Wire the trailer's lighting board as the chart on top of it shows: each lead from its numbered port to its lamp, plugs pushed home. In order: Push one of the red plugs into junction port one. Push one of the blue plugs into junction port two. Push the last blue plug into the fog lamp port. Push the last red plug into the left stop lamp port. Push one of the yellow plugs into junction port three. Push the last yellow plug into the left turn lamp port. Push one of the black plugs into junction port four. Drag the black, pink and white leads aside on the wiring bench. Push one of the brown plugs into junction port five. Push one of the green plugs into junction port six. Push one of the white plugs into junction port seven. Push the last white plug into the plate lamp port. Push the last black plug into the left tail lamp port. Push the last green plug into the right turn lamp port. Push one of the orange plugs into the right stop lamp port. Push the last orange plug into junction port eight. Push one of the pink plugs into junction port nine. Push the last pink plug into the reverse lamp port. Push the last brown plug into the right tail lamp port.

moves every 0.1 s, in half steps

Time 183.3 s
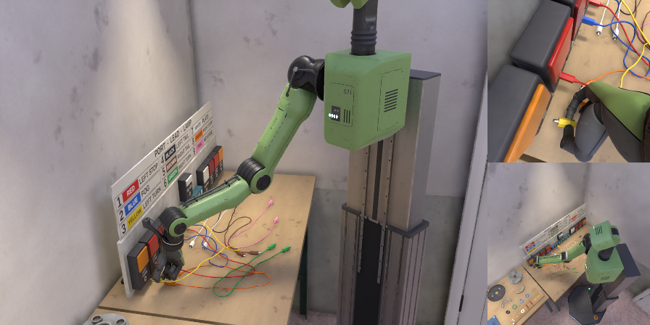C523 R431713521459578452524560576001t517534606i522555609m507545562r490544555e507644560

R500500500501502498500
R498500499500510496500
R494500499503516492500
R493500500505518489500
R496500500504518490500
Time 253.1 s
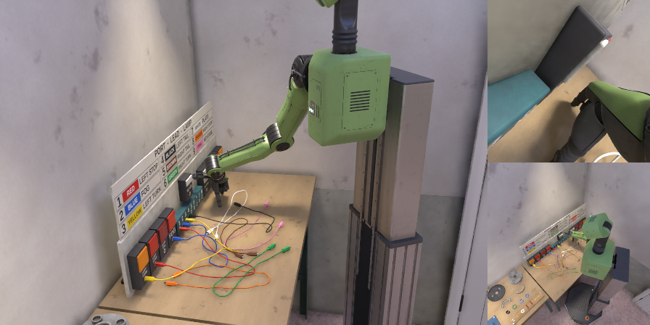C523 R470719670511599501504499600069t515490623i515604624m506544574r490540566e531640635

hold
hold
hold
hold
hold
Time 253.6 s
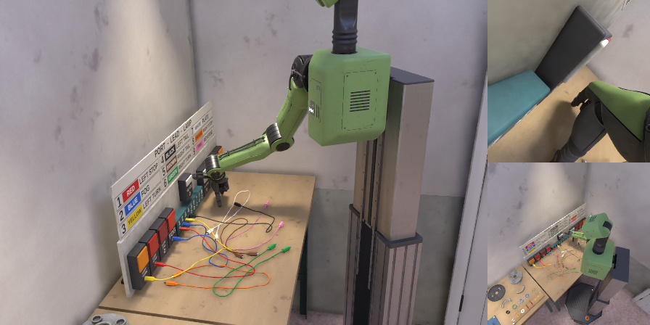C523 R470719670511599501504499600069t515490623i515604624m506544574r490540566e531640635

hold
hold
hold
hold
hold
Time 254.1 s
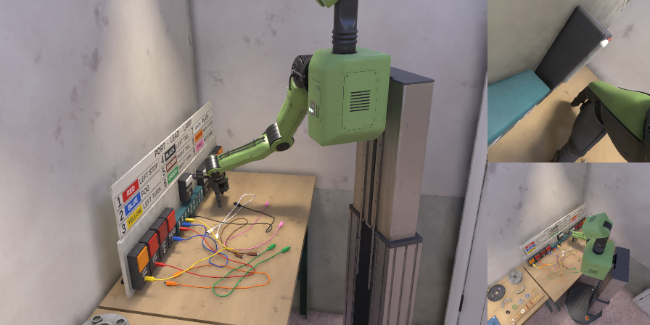C523 R470719670511599501504499600069t515490623i515604624m506544574r490540566e531640635

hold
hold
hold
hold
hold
R500494500500496500500t500507501i500496501
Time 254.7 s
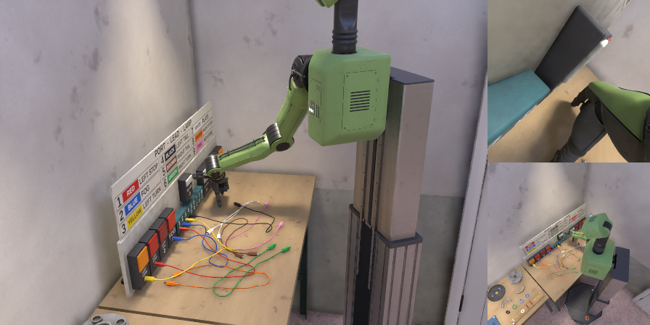C523 R470719670511599501504499600069t515490623i515604624m506544574r490540566e531640635

R500486500503492499500t500514500i500488501
R502476501503488499500t500514498i500487501
R501472498504484500500t500511494i500488495
R506470494506484499500t500511487i500489488
R509472489504486498500t501511485i501489483
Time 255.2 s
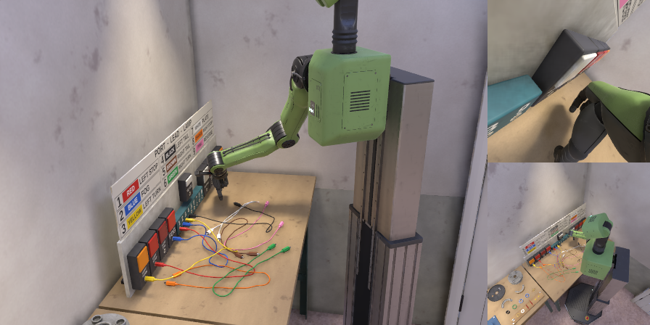C523 R470712670511599506492495600040t515509618i515585621m506544574r490540566e537638640

R512476484503488499500t501512488i501490487
R517480480502490501500t501512493i501490493
R521484478502492501500t501509498i501490499
R522488476500494500500t501504500i501495500
R522490476500492500500i501495500
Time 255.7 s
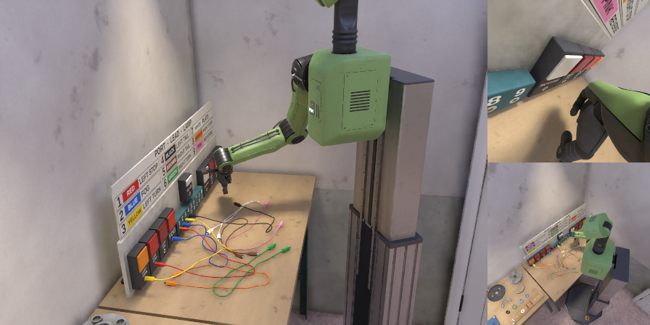C523 R475707665510599509483493598017t517524607i517569608m506544574r490540566e545636644

R520494475498490499500t500499500
R520496475498488499500t500500499
R521498473497488498500t500503500i500499500
R519498474497488498500t500501499i500498499
R517500477496488500500t500502500i499500500
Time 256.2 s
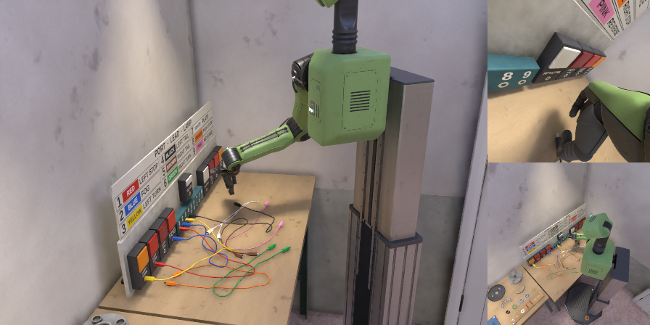C523 R481706658510599508472495596014t517525607i518566608m506544574r490540566e552635646

R513502482497488501500t500501499i500498499
R509500486498492499500t500504499i501496499m500500498r500500498
R504500490498496499500t500501500i500501500m499500500r499500500
Rm500500501r500500501
Ri499503501r500500501
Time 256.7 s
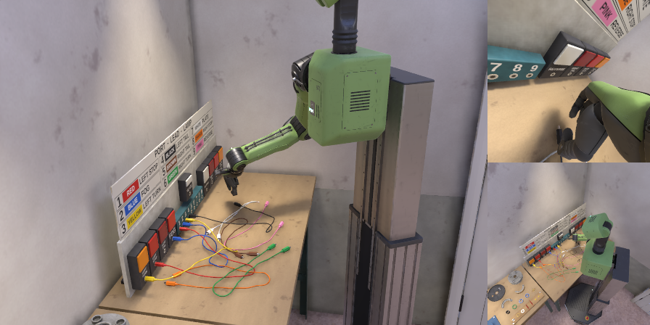C523 R483706655510599507466497594012t517528606i518566607m506543574r490540566e555634647

hold
hold
hold
B498500495
B493500482
R503500502 B486500464
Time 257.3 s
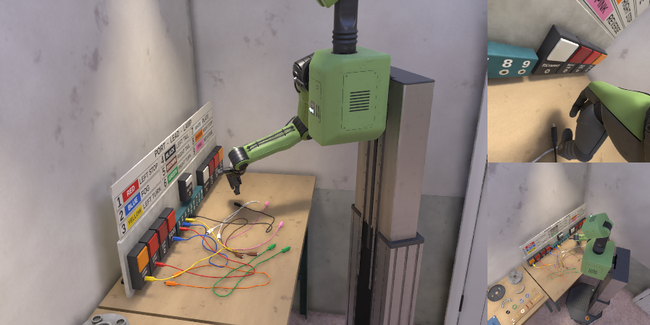C523 R488706659510599506470497595013t517527606i517567608m506543575r490540566e558634648

B480501449
R510498504 B477501441
B477501441
B479501448
B484501461
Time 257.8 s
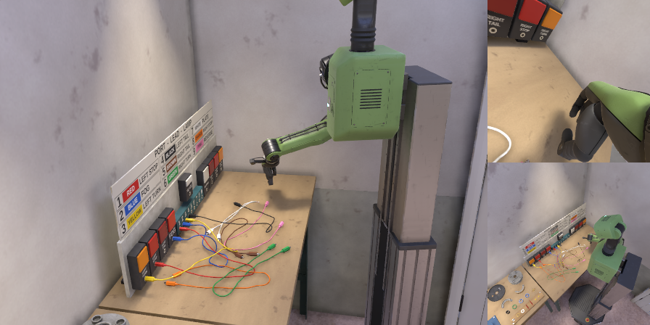C523 R525706678511599504490497599013t517527606i517567608m506543575r490540566e590634653

R495500497 B492500480
hold
R493500500
hold
hold
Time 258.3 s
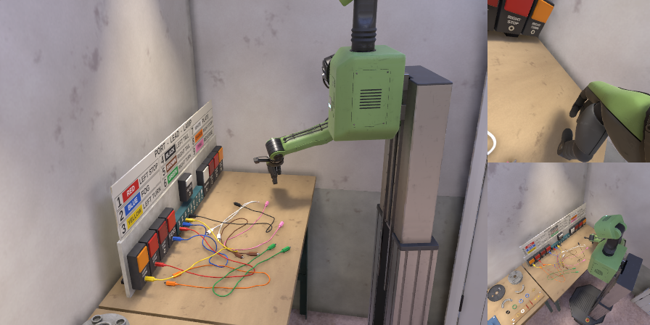C523 R527706679511599504492497600013t517527606i517567608m506543575r490540566e595634653

hold
R482496484496486507500
R457494466493472515500
R441492451489462521500
R433490441489454526500
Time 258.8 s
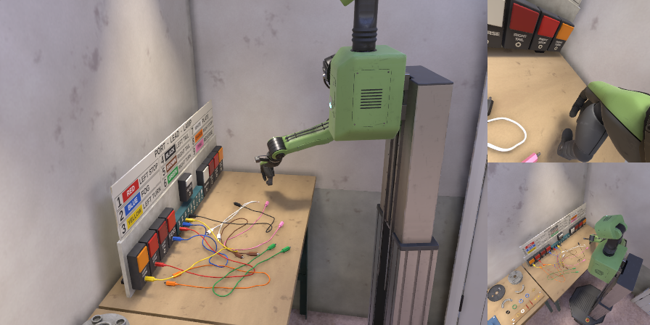C523 R517704671499600499470501595013t517527606i517567608m506543575r490540566e597634653

R432488436488452530500
R433492434488452530500
R434502432488456530500
R437514435488462530500
R455532451490472524500
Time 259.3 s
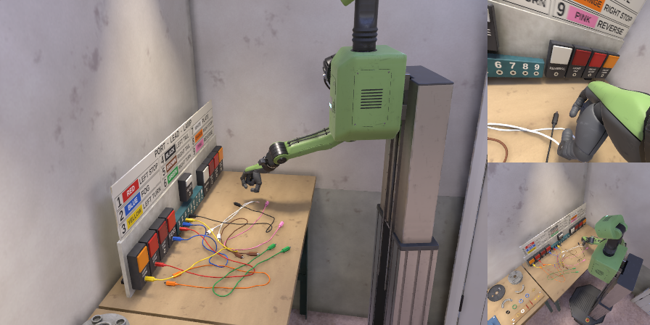C523 R499705653475596484435496576013t517527606i517567608m506543575r490540566e598638648

R472546469493484515500
R485544483
R493532493
R497516498500500500500
hold
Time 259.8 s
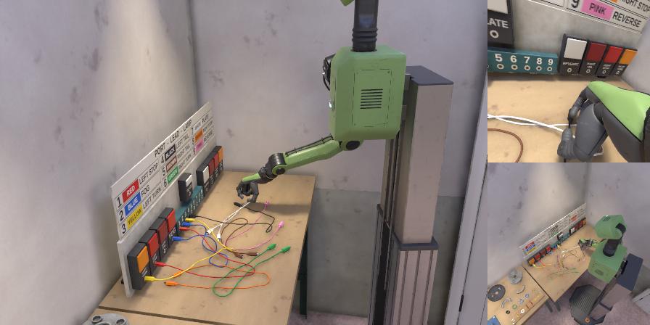C523 R496713650472594480432495573013t517527606i517567608m506543575r490540566e596643640

R501500498500500500500
hold
R500500500
hold
R501500503
R501498503
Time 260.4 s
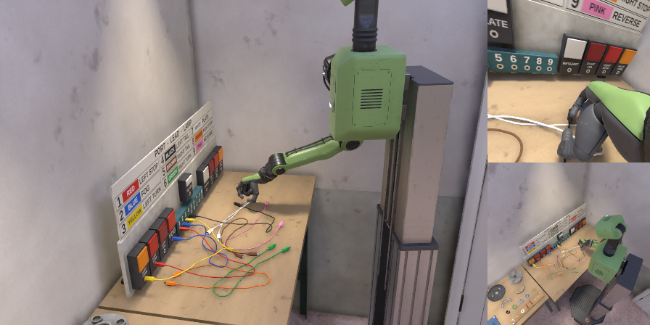C523 R496714650472594480432495573013t517527606i517567608m506543575r490540566e596643640

hold
hold
hold
R490504489t500501500i500499499
R481510481498500499500t500503499i500496498m500500499r500500499
R476518478t500501500i500499500r500501500
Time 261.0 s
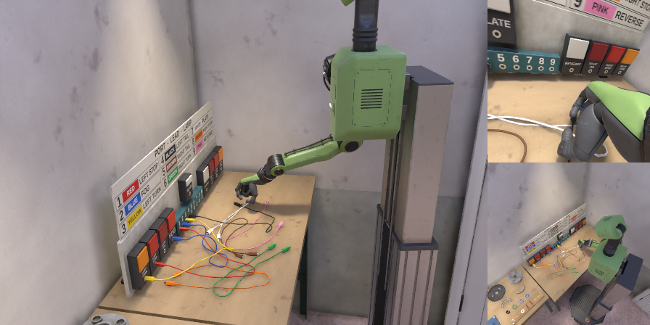C523 R494714648473594480432496573011t517528606i517566607m506543574r490540566e594645638

R478526479498498499500t500503499i500497499r500500499
R485528486t500502501i500498501m500500501r500500501
R496526495t500501500i500498500m499500500r500499500
R502522501500498500500t500501501i500499501m500500501r500500501
R502514501t500501499i500498499m500500499r500500499
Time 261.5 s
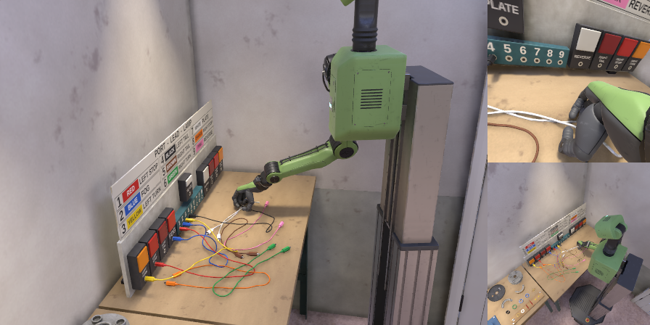C523 R491721645473594479430497572007t517531606i518563607m506543574r490540566e589648632

R500506500t500499500i500500501m500500501r500501500
Rt500499500r500500501
Ri500501501m500500501r500500501
R500500500t500500501
Rt500504501i500495500
R500502500t500505500
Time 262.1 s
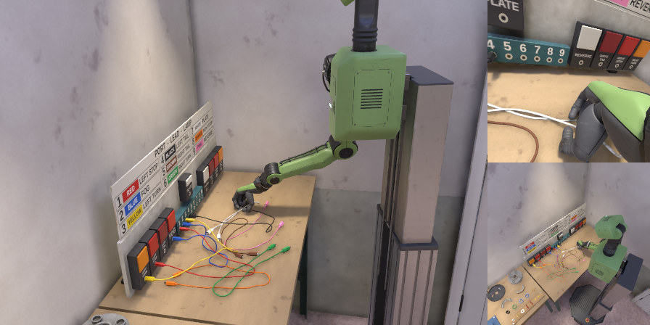C523 R491722645473594479430497572005t517532607i518561608m506543575r490540567e589649632

R500504500i500494500
Ri501494500
Rt500501500i501494499
Rt500501500i501494499
Rt501502500i501495499
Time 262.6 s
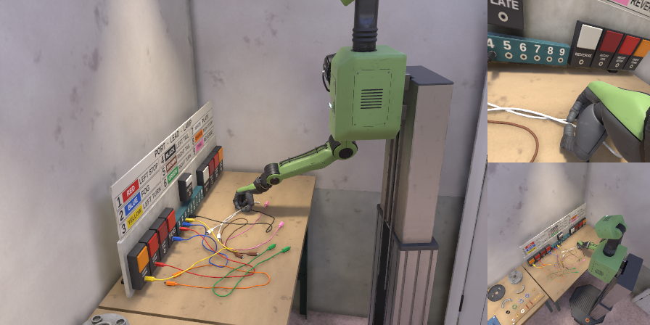C523 R491723645473594479430497572000t517536606i519553608m506543575r490540567e589649632

Rt500503500i500495499
Rt500504500i500495499
Rt500505500
Rt500502500i500499499
Rt501504498i501496497m500500499r500500499
R498498499t501507495i502492494m500500497r500500497
R500490500t501509494i502490493
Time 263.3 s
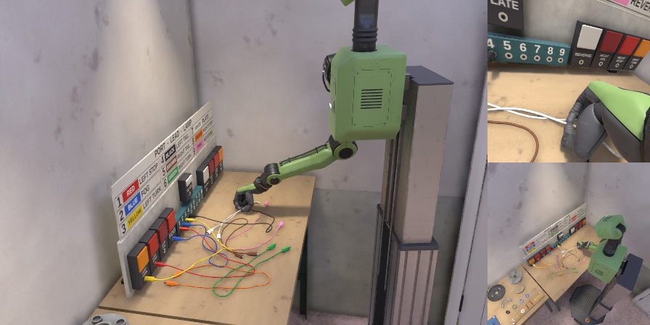C523 R491722645473594479430497572000t517538607i519551608m507543573r490540565e589649632

R502482504500502500500m500500497r500500497
R512482519500504500500m500500497r500500497
R521486534500506500500m500500497
R530492550501508498500m500500497r500500497
R533496561501510498500m500500497r500500497
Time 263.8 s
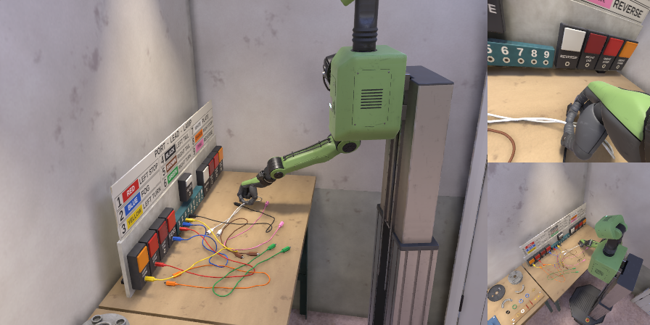C523 R496719654473594481434496575000t518538606i520550608m507543568r490540560e593645638

R534498566501510498500m500500497
R531498567503510499500m500500497r500501497
R531498567503510499500m500500497
R529496567502512501500r500501498
R527492569501512503500m500501498r500501499
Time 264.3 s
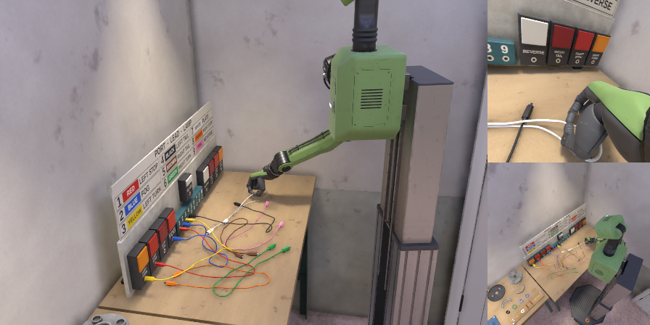C523 R505718673471595485442496582000t518538606i520550608m507543564r490542557e596638649

R525488570500512504500
R526480568497510508500m500501499r500501499
R522472566496508510500m500501499r500501499
R522466563494504510500
R521460560494500510500
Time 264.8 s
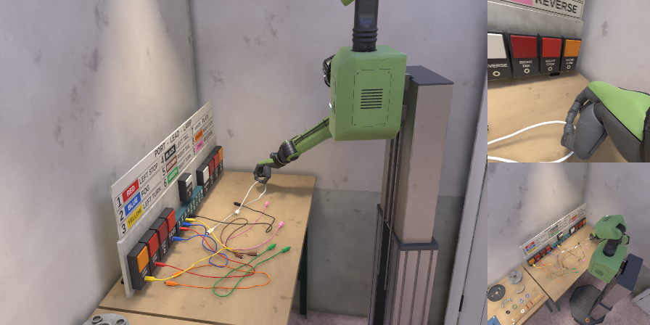C523 R511711691463591483449495586000t518538606i520550608m507545562r490543556e598626660

R520456558495496508500
R522456556497492505500
R522456556500488500500
R520456555502488497500
R520456555504486493500
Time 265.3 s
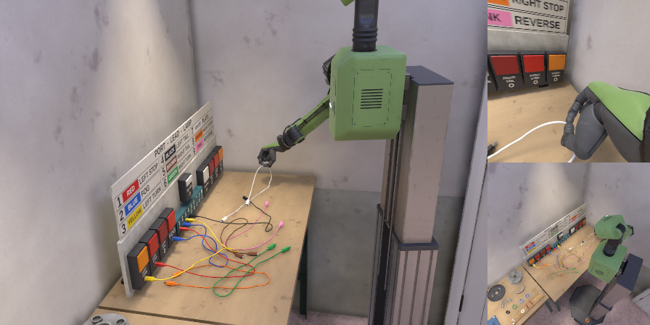C523 R517698706464591479441495580000t518538606i520550608m507545562r490543556e598609672

R520458555505486492500
R523464557505486492500
R531474555505488492500
R544498542504494493500
R554524527503502495500
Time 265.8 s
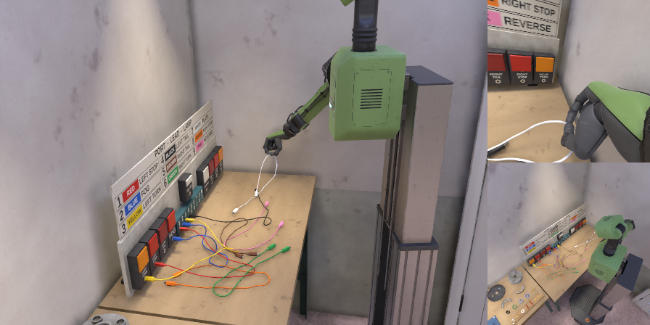C523 R526693720472594480433496574000t518538606i520550608m507545562r490543556e594598677

R557542510504506498500
R552550500503508499500
R548556492502510501500
R544558490502512501500
R541560491503512499500
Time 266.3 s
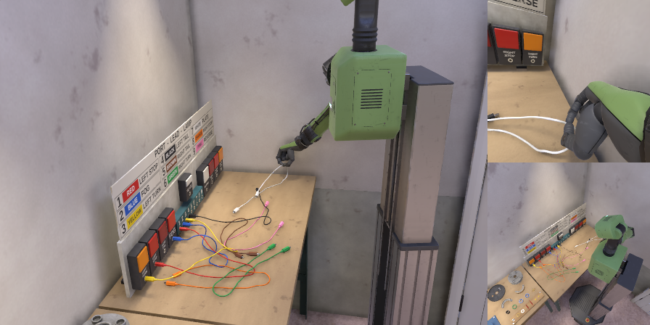C523 R540708719471594484440495580000t518538606i520550608m507545562r490543556e600611670

R540560492504512498500
R535556493504512498500
R528548496505512496500
R522538499505510496500
R514528500502508497500
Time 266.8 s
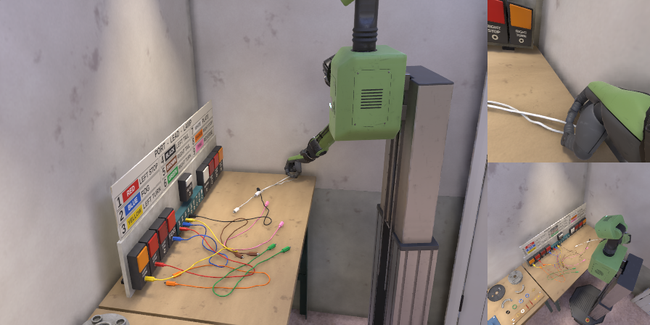C523 R548721719472595490448494585000t518538606i520550608m507545562r490543556e600623662

R508516498501504498500
hold
R502500501
hold
hold
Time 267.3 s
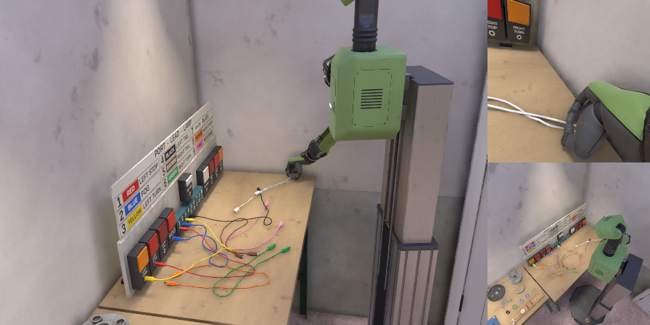C523 R549722719472596490449494586000t518538606i520550608m507545562r490543556e600625661

hold
hold
hold
hold
hold
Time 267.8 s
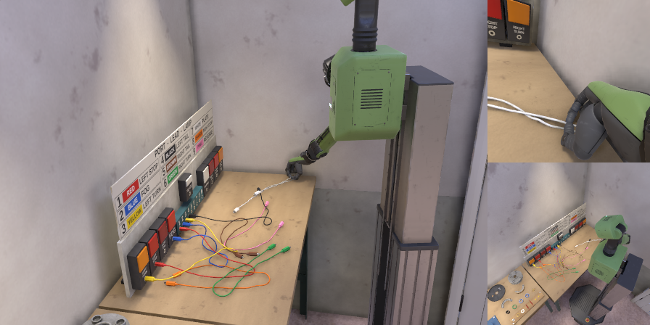C523 R549722719472596490449494586000t518538606i520550608m507545562r490543556e600625661

R500502500t501508496i501492495
R500504500t500504497i500498497m500499503r500499502
Rt500496499i499508499m500498507r500499505
R498500499t500490500i498515500m500500507r500498509
R500490500t500488502i498515500m500500505r500498508
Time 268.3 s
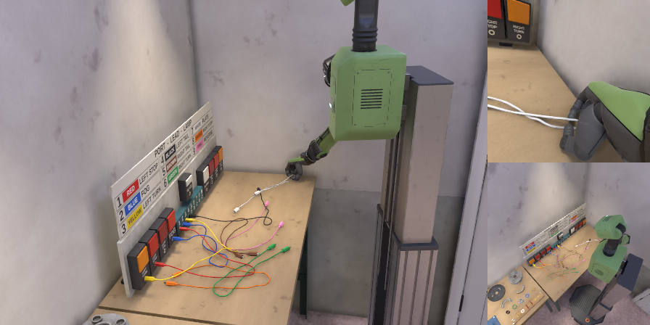C523 R549723718472596490449494586005t517532606i518561607m507544569r490541562e599625660

R499478502498498496500i498510501m500500506r500499505
R500468500497498493500t500497500r500500502
R500460500497498493500r500500501
R501462498497498493500i500499500
R499470497496500495500i500499500
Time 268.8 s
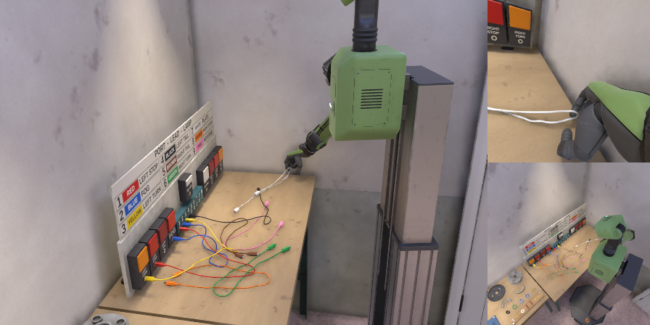C523 R549714719478597488448499585013t518527606i517567608m507543574r490540566e604614667

R499484497
hold
hold
R499500497t499496500i499504500
R499500494500498500500t498489502i498513501
R495500492t497485510i498520513
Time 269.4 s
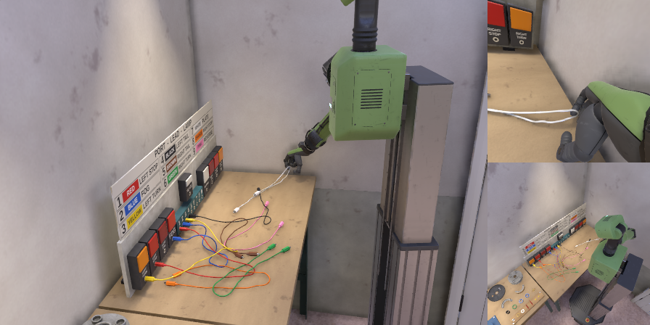C523 R549713718479597487447500585023t516520608i516574609m507543574r490540566e604611668

R495502490t497485513
R493502489t499490510
R493500489500498500500t499495504
R494500491t499498501
R494500491t500498501
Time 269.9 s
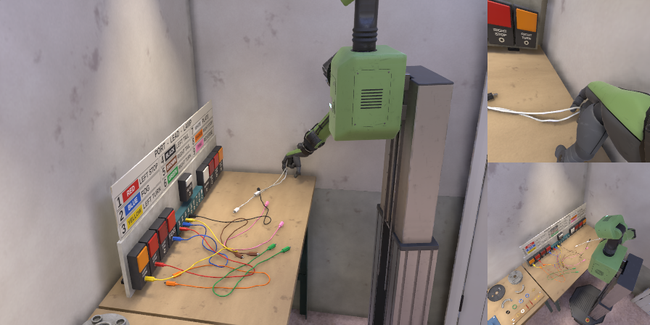C523 R547713715479597486447500585043t514508620i515587621m507543574r490540566e604612668

R495498492t501499501
R496498495500498500500
hold
hold
R501500498
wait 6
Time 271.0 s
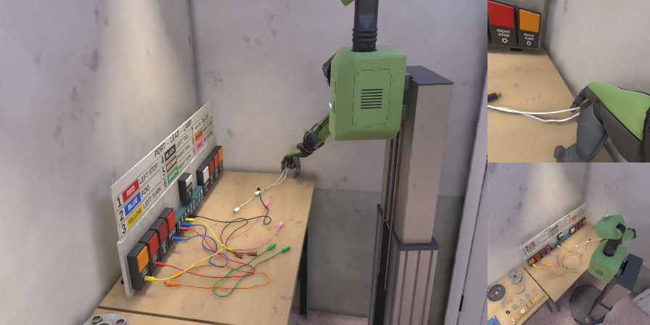C523 R546713714479597486446501584043t515507620i515587621m507543574r490540566e604611668

R497498498500502500500t500495504i500506505
R491498499500506500500t500485504i500512505
R486498500502508501500t501488503
R481498500502508501500t502492501i500507500
R479494499502506501500t500497499
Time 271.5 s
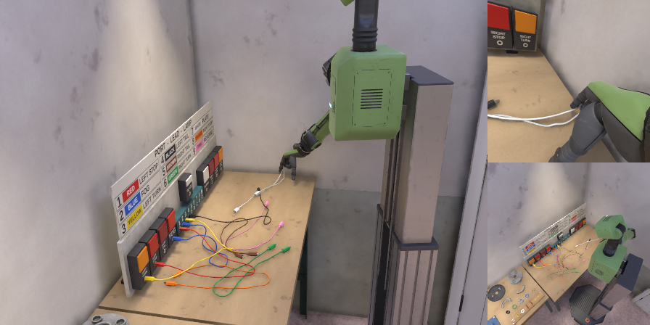C523 R543713714478597488451499587064t516493625i515601625m507543574r490540566e604612668

R478492498502504501500
R479490499502502501500t499500500
R479490499502502501500
R481488497
R482488496502500501500
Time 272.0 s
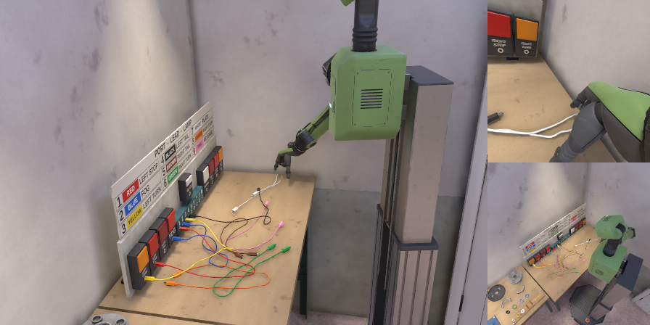C523 R537710714476597490452498588065t515492624i515601625m507543574r490540566e602611669

R483488497
R485488498499498502500
R488490497499498502500
R490494496
hold
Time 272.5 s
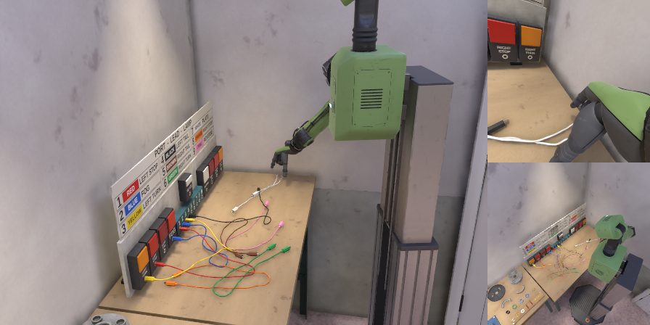C523 R534707713475596490452497587065t515492624i515601625m507543574r490540566e601609671

hold
hold
R515498483498480496500t500508500i500493500
R535498467494460491500t500511500i500489500
R558498449486448491500t500510499i500490498
R576500435479440492500t500508495i500490490
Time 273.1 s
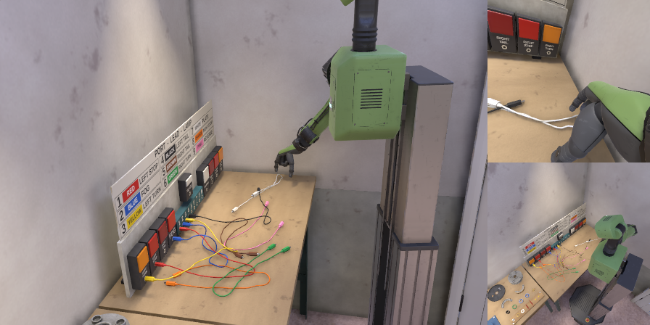C523 R541707706484597479431504572049t515502625i515590625m507543574r490540566e603603673

R586500427477442495500t500510488i501488482
R590498424475450498500t501511484i501490485
R589492426475460503500t500510486i501491491
R584490430477468507500t501511492i501490498
R572490441481476507500t501510497i501495500
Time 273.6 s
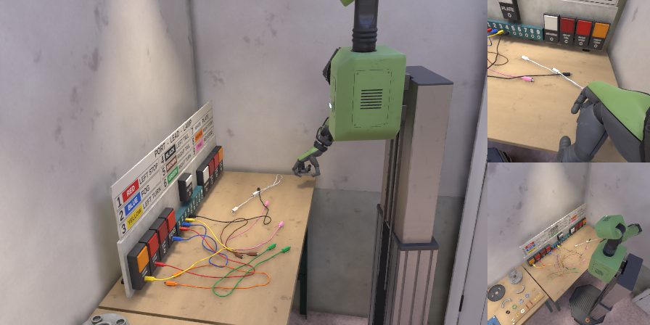C523 R565707686498590455407515534025t516518607i516573608m507543574r490540566e610599672

R556490455486484508500t501505499i501495500
R530494474492492505500t500501500i500496500
R508496491497498501500i500496500
Rt500501500
Rt500504500
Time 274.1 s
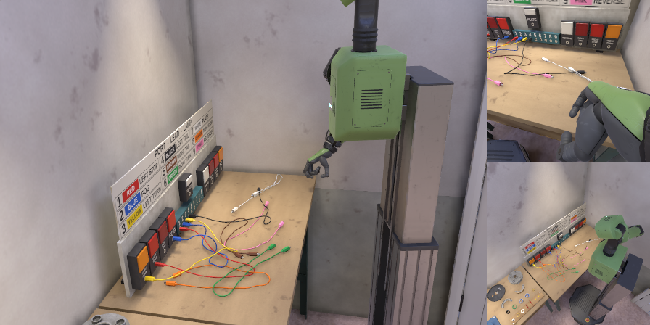C523 R572705679499586449404514526017t517523607i517567608m507543574r490540566e613599671

Rt500501499i500498499
Rt501503500i500500499 B500500503
Rt500501499i500498499 B499500509
Rt501504499i501496499m500500497r500500497 B497500516
Rt500501500i500501501m499500500r500500501 B496500522
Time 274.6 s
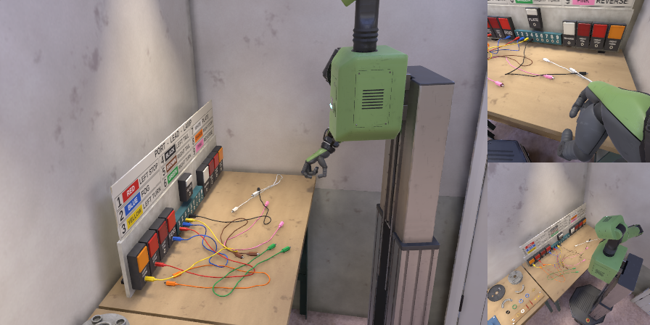C523 R570705679500586449404514523012t517527606i518565607m507543573r490540565e611598671

Rm500500501r500500501 B496500527
Rm500500502 B495500533
B494500539
B494500545
R498498499 B493500550
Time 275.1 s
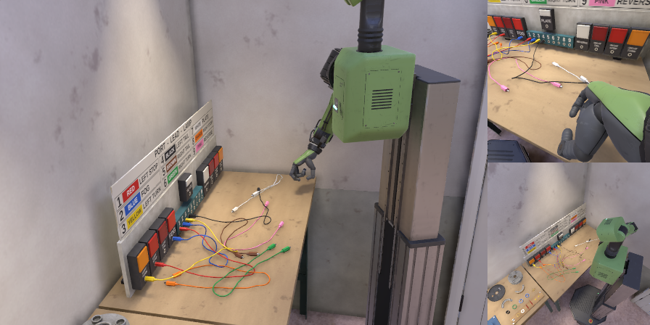C523 R556705674507586450401514510012t517528606i518567608m506543574r490540566e598598672

B492500555
B491499559
B490499563
B490499567
B490499571
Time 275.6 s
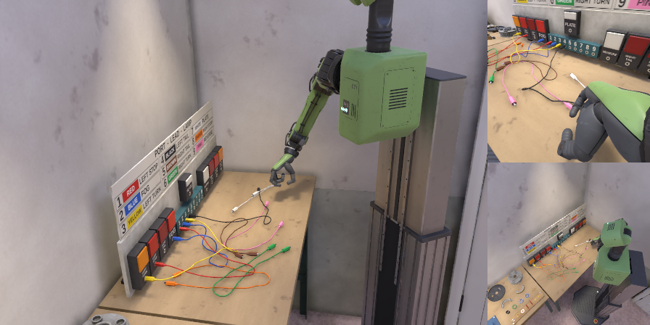C523 R535705662518586453402514487012t517528606i518567608m506543574r490540566e576598670

R499500497 B489499574
B488499577
B488499579
B488499580
B488499582
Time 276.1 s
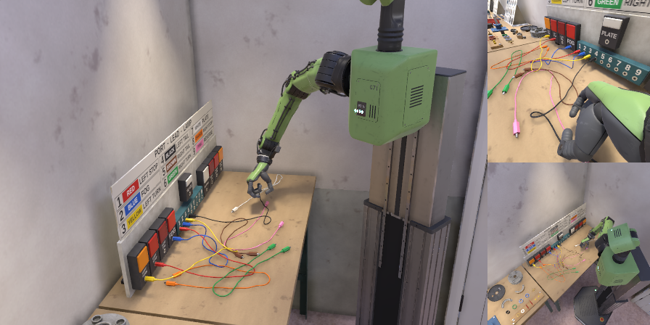C523 R512705640531586460410514458012t517528606i518567608m506543574r490540566e549598660

B488499583
B488499584
B488499584
B488499583
B488499582
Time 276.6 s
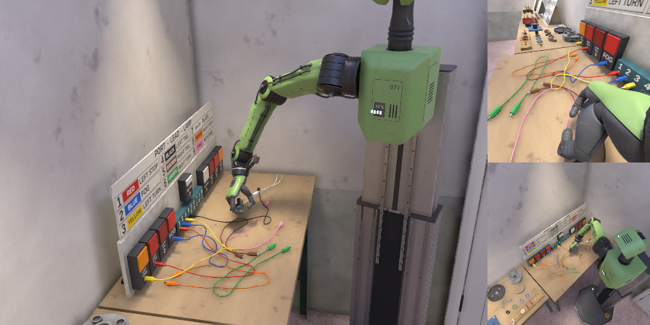C523 R496705610543586472428514432012t517528606i518567608m506543574r490540566e525598641

B488499581
B488499579
B488499577
B489499574
B490499570
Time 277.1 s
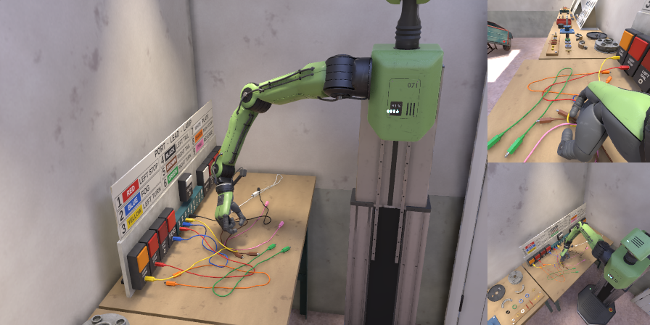C523 R491705579549586486451514414012t517528606i518567608m506543574r490540566e509598617

B490499567
B491499563
B492499559
B492499554
B492499549
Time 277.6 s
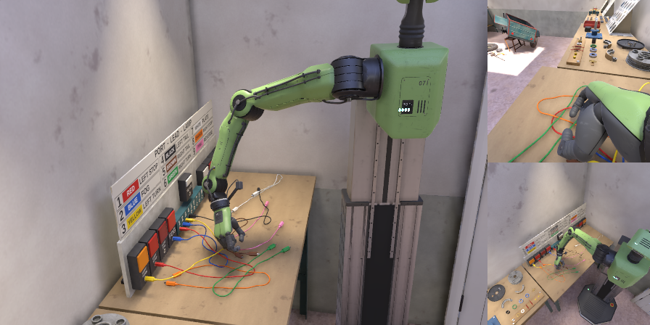C523 R493705554551586498473514405012t517528606i518567608m506543574r490540566e502598595

R499498502 B494499543
B495499538
B495499533
R502500501 B496499527
B497499520
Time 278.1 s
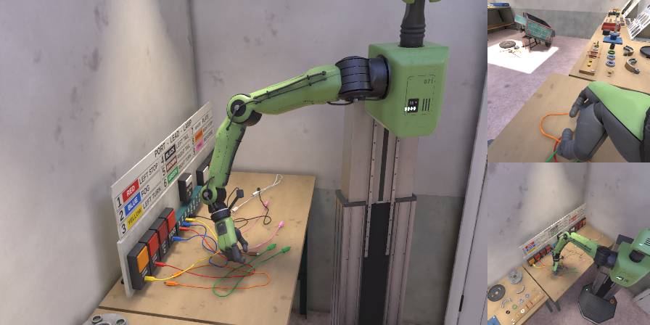C523 R497705540550586505487514402012t517528606i518567608m506543574r490540566e501598582

B498499515
B499499509
hold
hold
hold
